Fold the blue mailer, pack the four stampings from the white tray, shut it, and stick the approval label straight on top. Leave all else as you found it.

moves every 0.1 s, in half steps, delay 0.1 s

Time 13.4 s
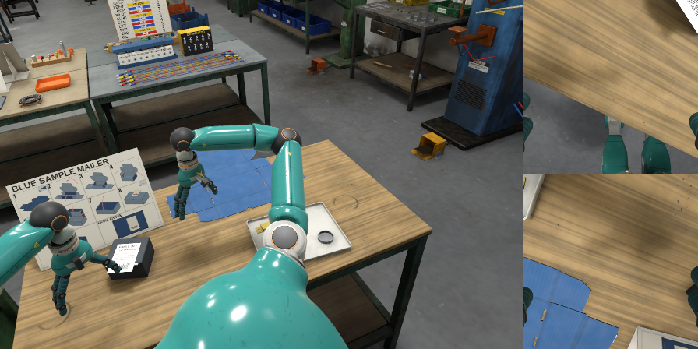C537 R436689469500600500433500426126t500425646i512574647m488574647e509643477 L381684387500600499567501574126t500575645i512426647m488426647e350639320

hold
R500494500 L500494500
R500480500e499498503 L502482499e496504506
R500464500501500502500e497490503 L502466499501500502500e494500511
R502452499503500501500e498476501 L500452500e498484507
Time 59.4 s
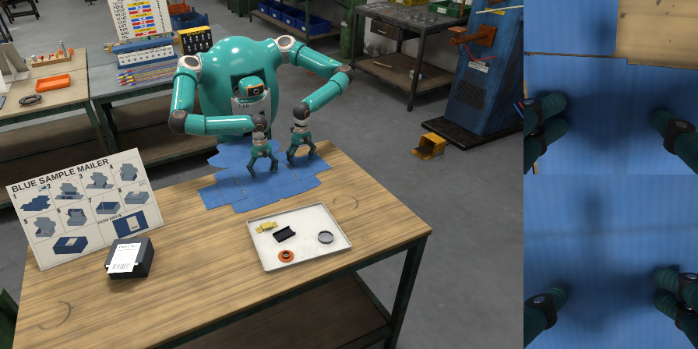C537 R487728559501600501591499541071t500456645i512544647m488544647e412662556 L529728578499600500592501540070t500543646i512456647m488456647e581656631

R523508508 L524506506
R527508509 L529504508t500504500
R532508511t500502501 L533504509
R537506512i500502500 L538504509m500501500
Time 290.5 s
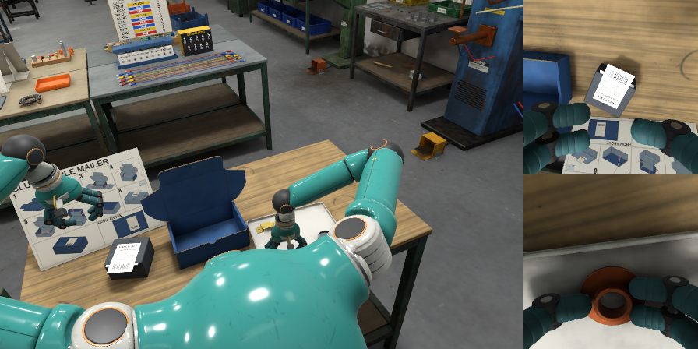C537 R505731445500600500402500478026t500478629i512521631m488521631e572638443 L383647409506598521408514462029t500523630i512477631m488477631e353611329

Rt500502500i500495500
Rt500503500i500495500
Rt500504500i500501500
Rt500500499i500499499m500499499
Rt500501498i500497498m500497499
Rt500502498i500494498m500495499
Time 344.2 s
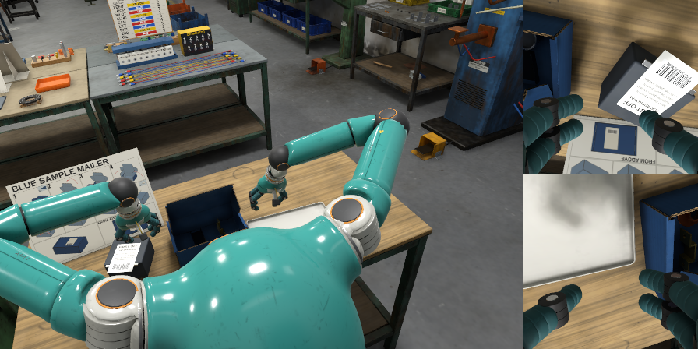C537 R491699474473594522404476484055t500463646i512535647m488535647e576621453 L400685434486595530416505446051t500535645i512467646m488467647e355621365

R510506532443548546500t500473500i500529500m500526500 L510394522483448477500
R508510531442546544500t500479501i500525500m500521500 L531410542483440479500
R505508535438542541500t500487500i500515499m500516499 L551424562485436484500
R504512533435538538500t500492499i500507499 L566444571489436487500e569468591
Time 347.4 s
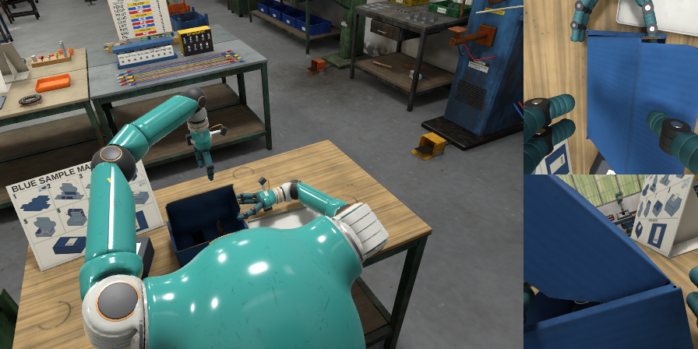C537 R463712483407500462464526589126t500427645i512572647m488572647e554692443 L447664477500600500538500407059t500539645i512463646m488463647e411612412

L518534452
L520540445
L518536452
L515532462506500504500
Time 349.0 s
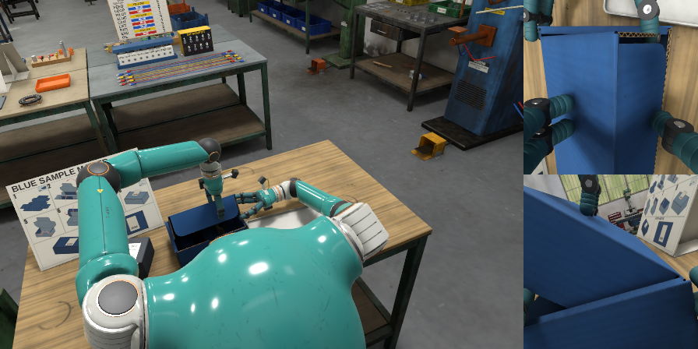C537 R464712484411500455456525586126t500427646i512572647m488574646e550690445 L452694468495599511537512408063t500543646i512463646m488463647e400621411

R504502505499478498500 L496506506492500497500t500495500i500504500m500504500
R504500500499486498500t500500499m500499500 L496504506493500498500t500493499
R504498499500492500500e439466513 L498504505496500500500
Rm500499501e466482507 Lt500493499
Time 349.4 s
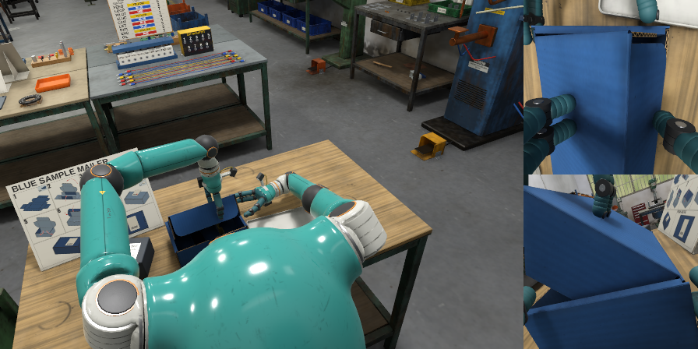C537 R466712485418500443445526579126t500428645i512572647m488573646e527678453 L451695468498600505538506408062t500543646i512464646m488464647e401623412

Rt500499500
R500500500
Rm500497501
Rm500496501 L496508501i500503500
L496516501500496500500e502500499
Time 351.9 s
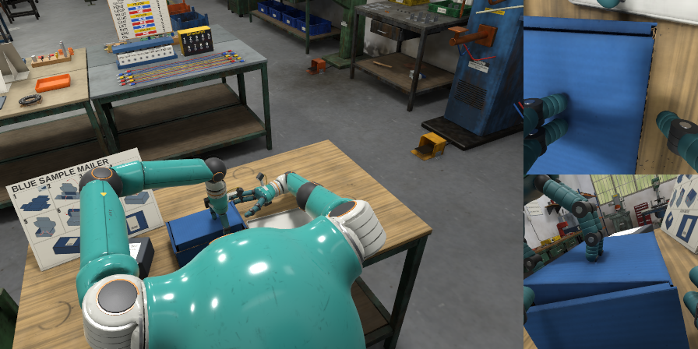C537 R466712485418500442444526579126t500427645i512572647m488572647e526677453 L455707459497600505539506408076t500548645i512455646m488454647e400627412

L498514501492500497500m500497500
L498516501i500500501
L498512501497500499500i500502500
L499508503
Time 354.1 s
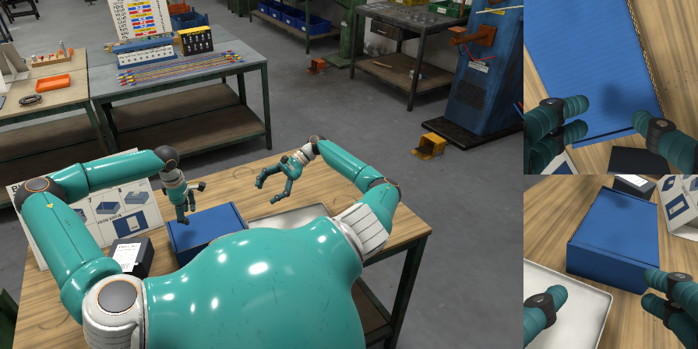C537 R492696487425556464441468574059t500456646i512533647m488531647e578671447 L428689453505599515494516401034t500525644i512475646m488474646e373618392

R508468482572460470500t500512500i500496500 L401488459521550494500e427508387
R500478483564450465500t500505500i500498500m500498500 L403496454521550492500
R494478490557442463500t500504499i500494499m500495499 L403494454522550491500
R491488493548438458500t500504500i500499500m500499500e454448537 L403500454522550491500
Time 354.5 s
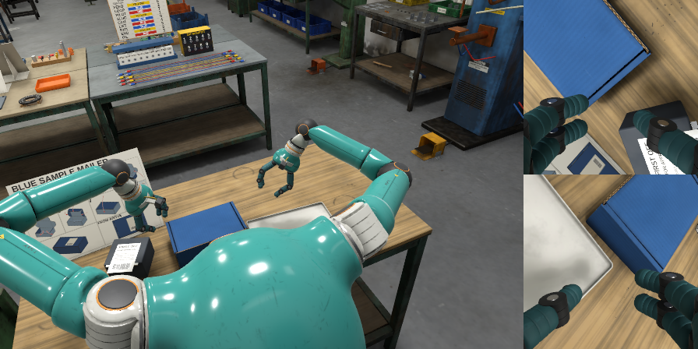C537 R495690484450585485415454526042t500468646i512527647m488527647e582659449 L406685445517595527459532415037t500528645i512474647m488473647e356620367

R489490494540442459500t500507498i500496499m500496499e450452536 L411498457521548492500
R492492497524464474500t500513497i500492498m500493498 L445496474514530497500
Rt500501500i500501500m500502500 L484500491
hold
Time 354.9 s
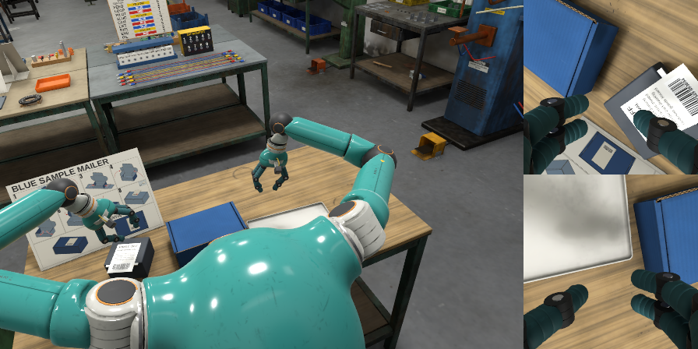C537 R493688483478598498405478479032t500474644i512523646m488523646e573650456 L389685436532589533437545437037t500528645i512474647m488473647e350623346

Rm500505501
hold
R498500501500500500500
R500500500 L500502500
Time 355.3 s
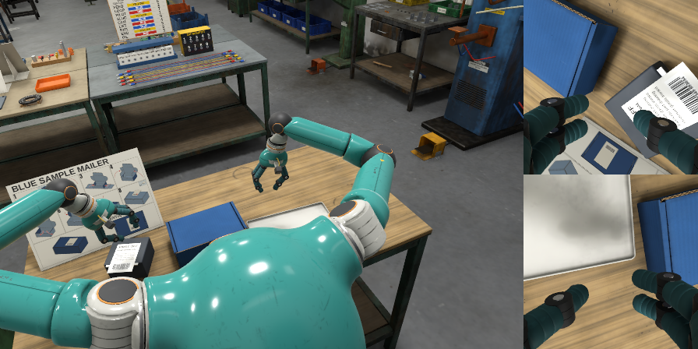C537 R493688483479598498405479479036t500473645i512526646m488526646e572650456 L389685436531589533437545437037t500528645i512474647m488473647e350623346

L500502500
hold
hold
B499500500
B491503500
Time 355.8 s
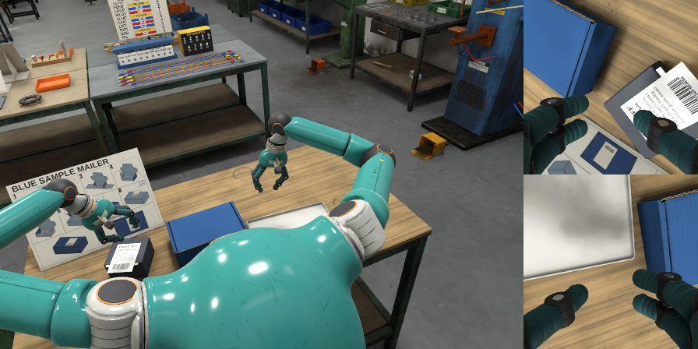C537 R493688483479598498405479479036t500473645i512526646m488526646e572650456 L389685436531589532437545437037t500528645i512474647m488473647e350623346

B478508500
B469512500
B469512500
B479508500
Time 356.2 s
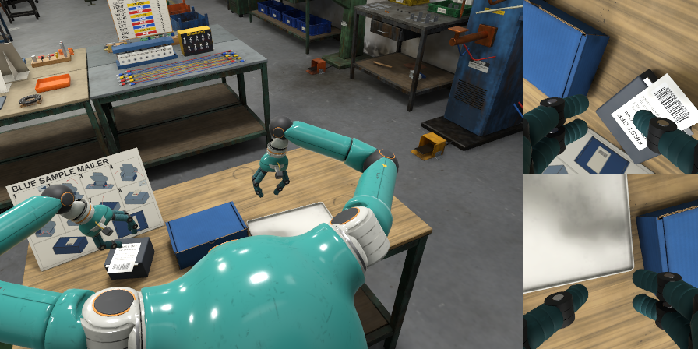C537 R494688475479598498405479479036t500472645i512526646m488526646e573650447 L389685428531589532437545437037t500528645i512474647m488473647e351623337

hold
hold
hold
hold
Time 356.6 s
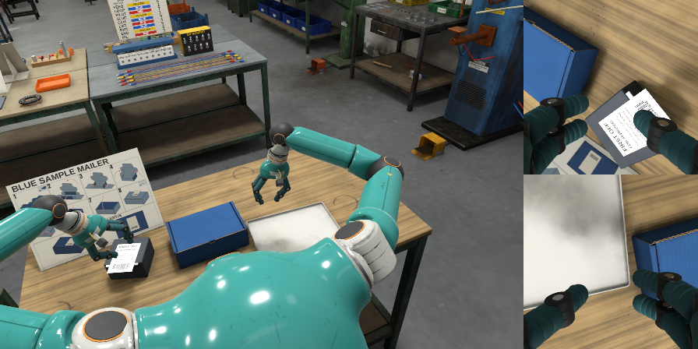C537 R494688469479598498405479479036t500472645i512526646m488526646e573650441 L389685422531589532437545437037t500528645i512474647m488473647e351623331

hold
hold
hold
hold
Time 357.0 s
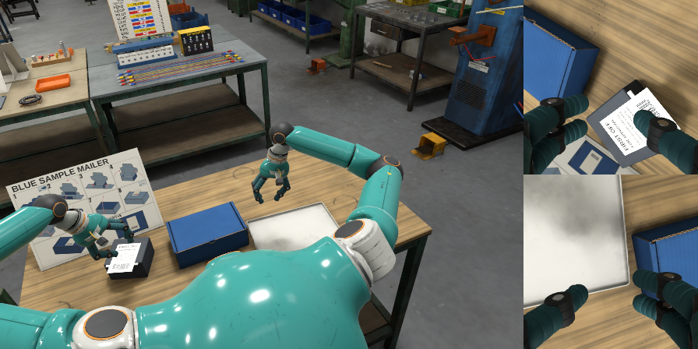C537 R494688469479598498405479479036t500472645i512526646m488526646e573650442 L389685422531589533437545437037t500528645i512474647m488473647e351623332

hold
L499500498
L487508488510496492500t500498499i500502499m500502499
L464524467527488477500t500493498i500506498m500506498
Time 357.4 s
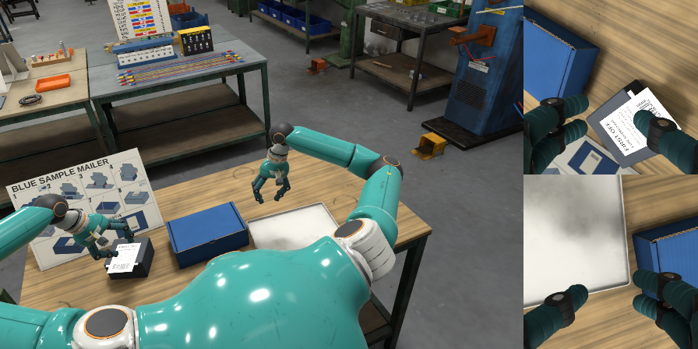C537 R494688469479598498405479479036t500472645i512526646m488526646e573650442 L389685422531589532437545437037t500528645i512474647m488473647e351623332

L446534448541482467500t500498499i500502499m500502499
L454524458534484476500t500493499i500506499m500506499
L473512480519490488500t500502501i500499501m500499501
L487508494510496494500t500497500i500502500m500502500
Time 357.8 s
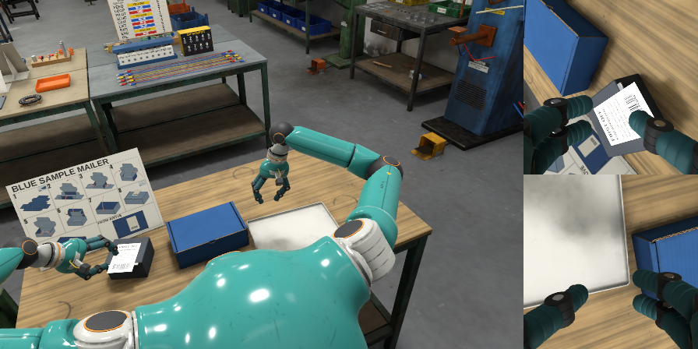C537 R494688468479598498405479479036t500472645i512526646m488526646e573650442 L380690414542571557455570445027t500522644i512478645m488478646e351623310

L489508494509498495500t500503501i500497501m500498501
L489508489508498493500t500502501
L489508487508496493500
L489506489508496493500
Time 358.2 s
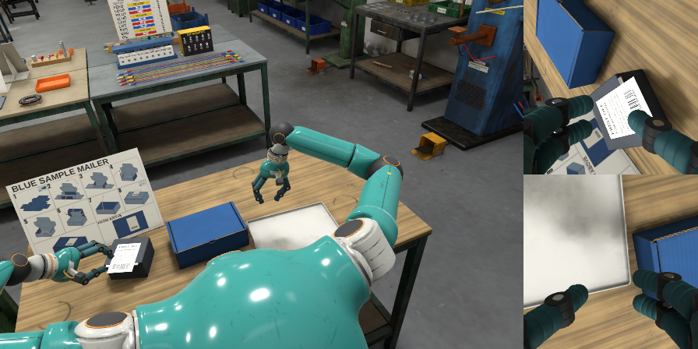C537 R494688469479598498405479479036t500472645i512526646m488526646e573650442 L378692413543566562459575449029t500523645i512477646m488477646e352624308

L491506493509496495500
L489508494509496495500
Re502500499 L490510491509496495500e501514485
Re502500499 L490508491509498495500e501522480
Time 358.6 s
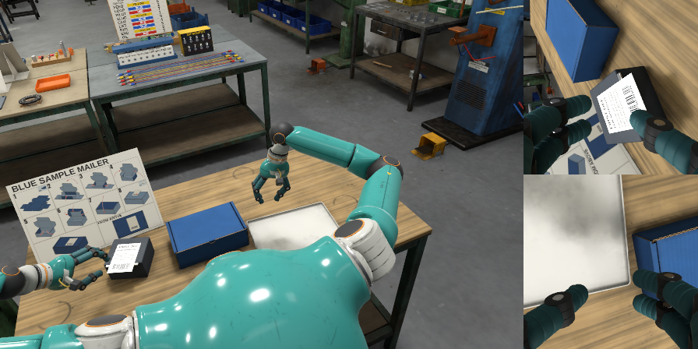C537 R494688469479598498405479479036t500472645i512526646m488526646e573650442 L375693411544559568465581453031t500525645i512476646m488477647e352625304

L492508490508498493500e499528481
Re500500500 L495508493508498493500e498538479
L493508492508498493500e499550470
L485524489511494489500e502574465
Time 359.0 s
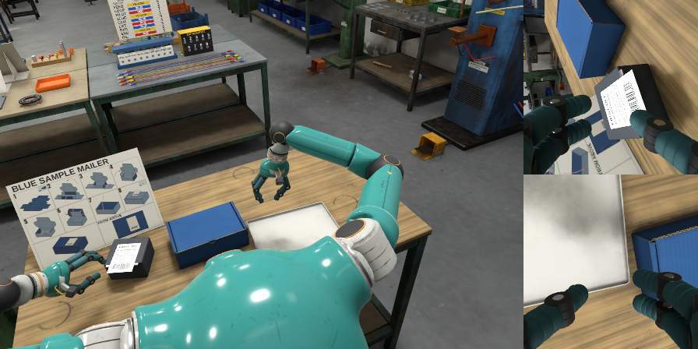C537 R494687469478598499405479479036t500472645i512526646m488526646e573649441 L374694409546553571469585457031t500525645i512476646m488476647e352630300

L474538493524488484500e512620453
L477570496526486479500e522658457
L491560510517492489500e523626483
L508542521e513570506
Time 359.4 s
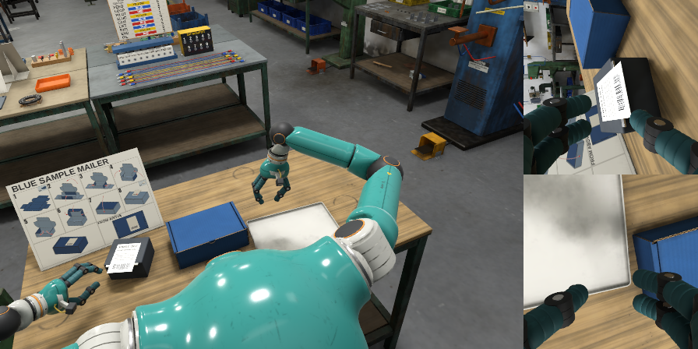C537 R494688469479598498405479479036t500472645i512526646m488526646e573650442 L369703407545537581482593468031t500525646i512476646m488476647e355654292

L510518515e504526509
L504508505499498498500e501506502
hold
L499500498500500500500
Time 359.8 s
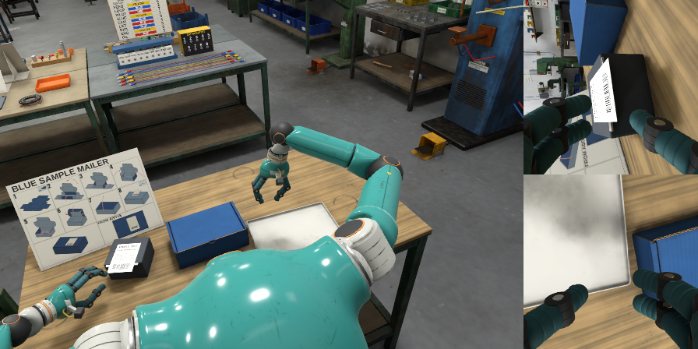C537 R494688469479598498405479479036t500472645i512526646m488526646e573650442 L370709410545534583484594470031t500525646i512476646m488476647e357664293

L503502507t500495500i500505500m500505500
L515516533e501530525
L524524551t500495500m500505500e504550539
L522520547t500499500i500501500m500501500e505544536
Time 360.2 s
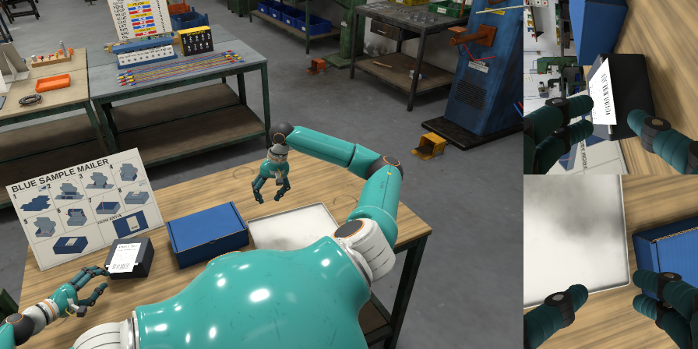C537 R494688469479598498405479479036t500472645i512526646m488526646e573650442 L373711415545534583484594470024t500521646i512480647m488480647e357670298

L517514534t500495498i500504499m500504499
L514508525t500499500i500501500m500501500
L510506515t500494498i500505499m500505499
L503502507t500489496i500508497m500508497
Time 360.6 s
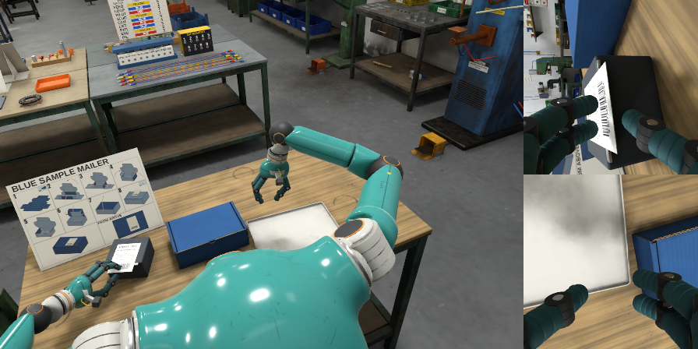C537 R494688469479598498405479479036t500472645i512526646m488526646e573650442 L376714422545534583484594470018t500518645i512482646m488483646e357674302

L501500502t500501500i500499500m500500501
L500500500t500504502i500499501m500498501
hold
Li500499501
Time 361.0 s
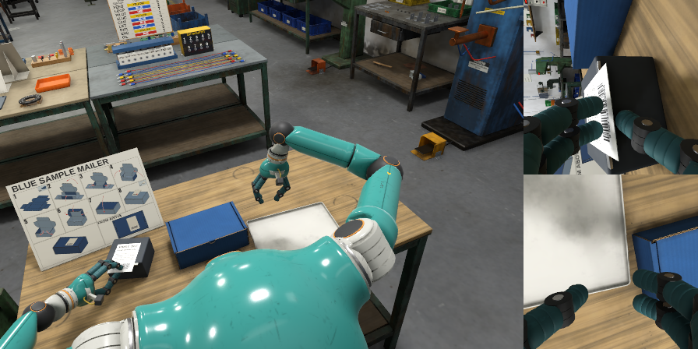C537 R494688469479598498405479479036t500472645i512526646m488526646e573650442 L376714423545534583484594470015t500516645i512484646m488484646e357674303

hold
L501500502
L501498502
hold
hold
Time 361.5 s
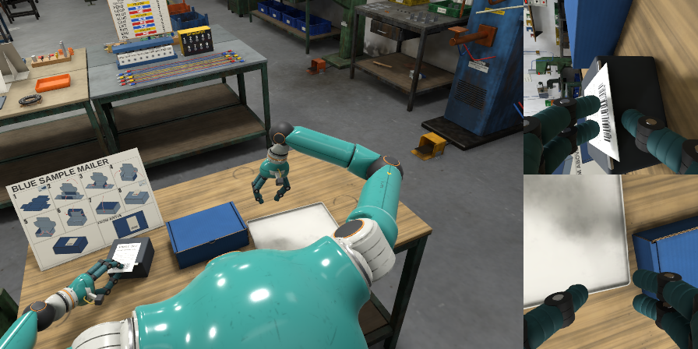C537 R494688469479598498405479479036t500472645i512526646m488526646e573650442 L377714423545534583484594470017t500518645i512484646m488484646e357674303

Lt500498500i500501500m500501500
Lt500495500i500504500m500505500
hold
Lt500495500i500505500m500505500
Lt500495500i500505500m500505500
Lt500495500i500505500m500505500
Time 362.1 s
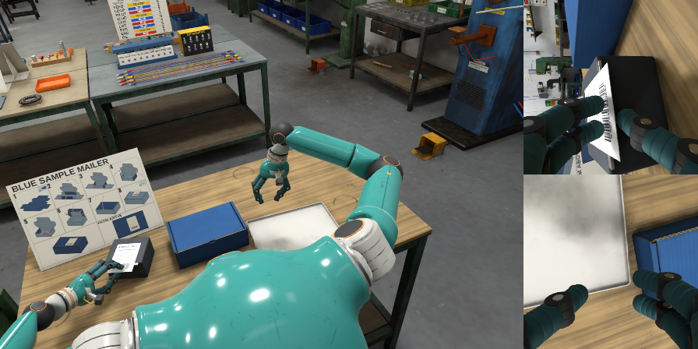C537 R494688469479598498405479479036t500472645i512526646m488526646e573650442 L377714423545534583484594470008t500513646i512487646m488488647e357674303

Lt500495500i500505500m500505500
Lt500495500i500505500m500505500
Li500502500m500501500
Lt500496498i500503498m500504498
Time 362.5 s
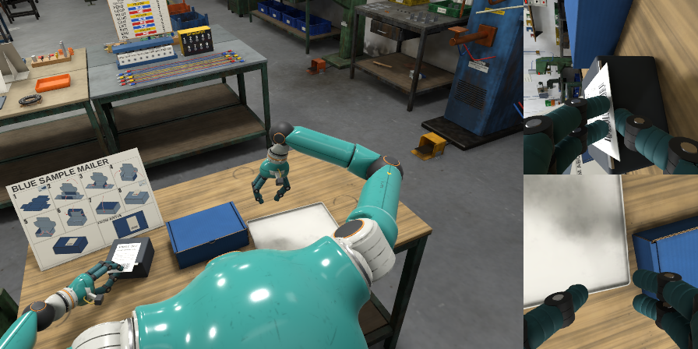C537 R494688469479598498405479479036t500472645i512526646m488526646e573650442 L377714423545534583484594470000t500509646i512491647m488491647e357674303

Lt500491495i500507496m500507496
Lt500487493i500510495m500511495
hold
L500502500i500510496
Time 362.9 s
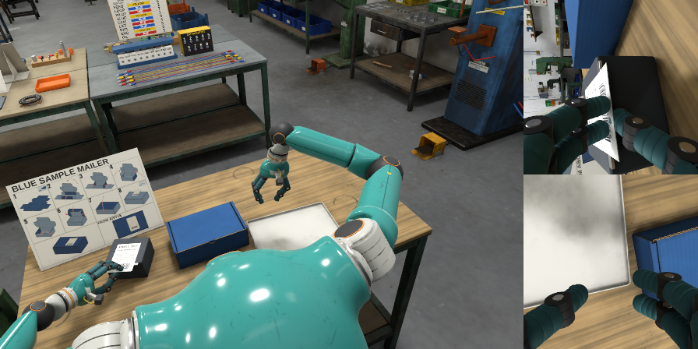C537 R494688469479598498405479479036t500472645i512526646m488526646e573650442 L377714423545534583484594470000t500507645i512492646m488492646e357674303

hold
L499498498
L499492498
L499486496
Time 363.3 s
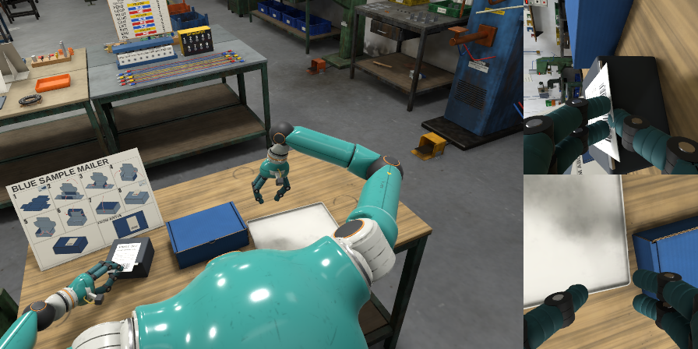C537 R494688469479598498405479479036t500472645i512526646m488526646e573650442 L377714423545534583484594470000t500506645i512492646m488493646e357674303

L497478493
L496468489
L493460488
L493448488t500493497i500506497m500507497
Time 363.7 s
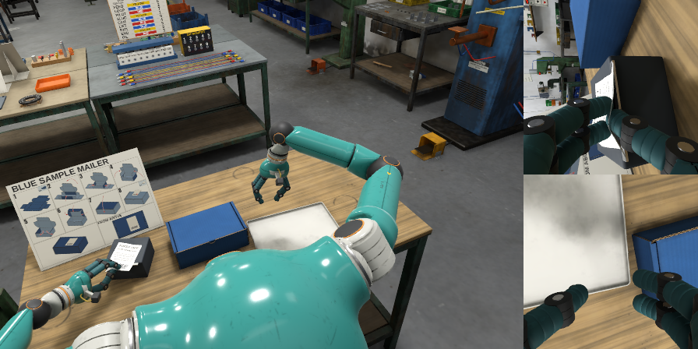C537 R494688469479598498405479479036t500472645i512526646m488526646e573650442 L376709422545534583484594470000t500505644i512494646m488494646e356670301

L493436488500502500500t500495498i500505498m500506498
L496428489
L497428493t500494497i500504498
L499450498
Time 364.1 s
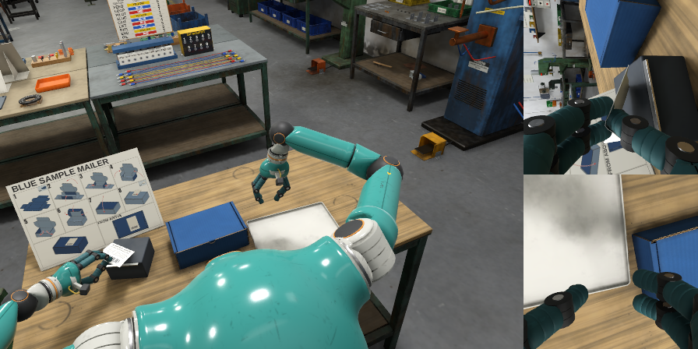C537 R494688469479598498405479479036t500472645i512526646m488526646e573650442 L375696419545534582483594470000t500505645i512494646m488494646e354660298

L500482500
hold
hold
hold
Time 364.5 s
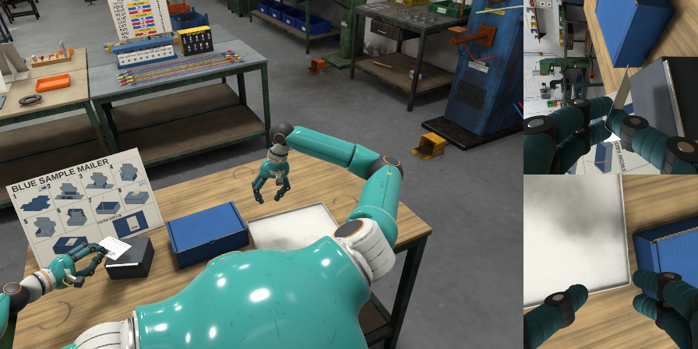C537 R494688469479598498405479479036t500472645i512526646m488526646e573650442 L374689419545534582483594470000t500505645i512494646m488494646e353656297

L500500500e504516499
Le509538496
Le513548495
Le515552499
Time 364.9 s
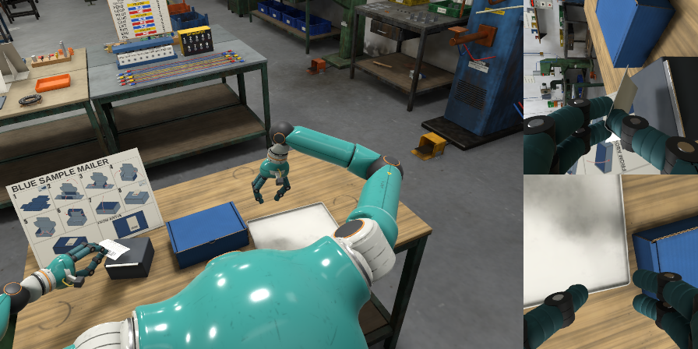C537 R494688469479598498405479479036t500472645i512526646m488526646e573650442 L374689419545534582483594470000t500505645i512494646m488494646e354660297

Le517556500
Le520560503
Le524560506
Le528562511
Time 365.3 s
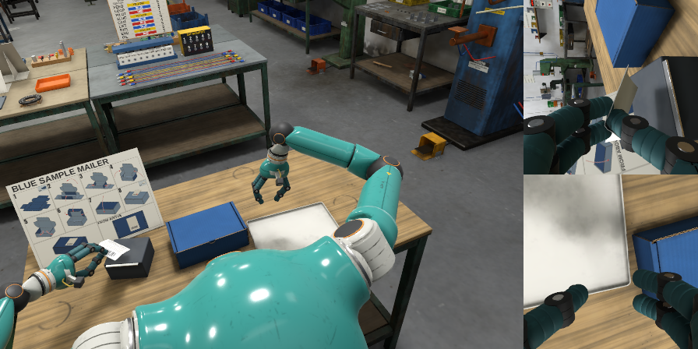C537 R494688469479598498405479479036t500472645i512526646m488526646e573650442 L374689419545534582484594470000t500505645i512494646m488494646e358672297

Le530564516
Rt500502500i500499500m500499500 L501500502e532566522
R493502505499498498500t500505500i500495500m500496500 L530500523495492498500e527554530
R484500508501498497500 L572494554491480493500e509526539
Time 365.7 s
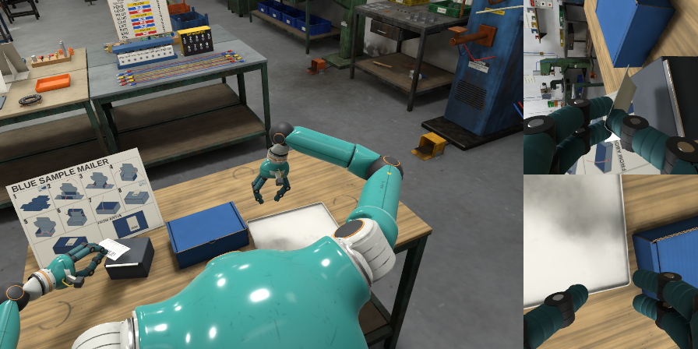C537 R494688469479598498405479479036t500473645i512526646m488526646e573650442 L374689419545534582484594470000t500505645i512494645m488494646e365687300

R478500510502496495500t500501500i500499500m500499500 L597488570490474491500m500506497e497510555
R476504511500496496500t500506498i500496499m500496499 L603490572489474489500i500505498e503520576
R477502513500496496500t500501500i500499500m500500501 L603488574491474488500t500492496i500506498m500508496e523540600
R477502513500496496500t500507498i500495499m500495499 L601488575489474489500t500491495i500507497m500508496e548552619
